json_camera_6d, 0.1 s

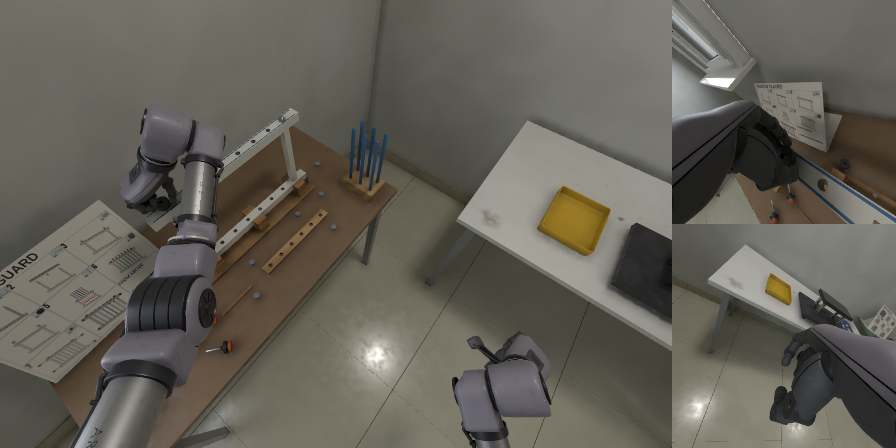R 366 294 660, 0 50 87, 86 -45 26, 17, tips 15 24 109, 23 69 110, 5 44 74, -11 40 66, -27 37 60. L -399 -51 676, 1 49 87, 94 -30 16, 29, tips 15 -25 125, 22 -67 126, 5 -70 125, -11 -40 66, -27 -38 59. Base. Head -6 60. Camera 923, 0 -50 -87
{"right": {"position": [0.366, 0.294, 0.660], "rotation": [-0.519, -0.741, 0.426, 0.855, -0.449, 0.259], "gripper": 0.017, "thumb": [0.015, 0.024, 0.109], "index": [0.023, 0.069, 0.110], "middle": [0.005, 0.044, 0.074], "ring": [-0.011, 0.040, 0.066], "little": [-0.027, 0.037, 0.060]}, "left": {"position": [-0.399, -0.051, 0.676], "rotation": [-0.347, -0.817, 0.460, 0.938, -0.305, 0.165], "gripper": 0.029, "thumb": [0.015, -0.025, 0.125], "index": [0.022, -0.067, 0.126], "middle": [0.005, -0.070, 0.125], "ring": [-0.011, -0.040, 0.066], "little": [-0.027, -0.038, 0.059]}, "base": [0.000, 0.000, 0.000], "head": [-0.111, 1.046]}

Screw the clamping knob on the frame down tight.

{"right": {"position": [0.365, 0.294, 0.659], "rotation": [-0.519, -0.741, 0.426, 0.855, -0.449, 0.259], "gripper": 0.017, "thumb": [0.015, 0.024, 0.109], "index": [0.023, 0.068, 0.110], "middle": [0.005, 0.044, 0.074], "ring": [-0.011, 0.040, 0.066], "little": [-0.027, 0.037, 0.060]}, "left": {"position": [-0.399, -0.051, 0.676], "rotation": [-0.344, -0.818, 0.462, 0.939, -0.303, 0.163], "gripper": 0.010, "thumb": [0.017, -0.048, 0.118], "index": [0.021, -0.054, 0.122], "middle": [0.005, -0.057, 0.121], "ring": [-0.011, -0.040, 0.063], "little": [-0.027, -0.038, 0.056]}, "base": [0.000, 0.000, 0.000], "head": [-0.111, 1.046]}
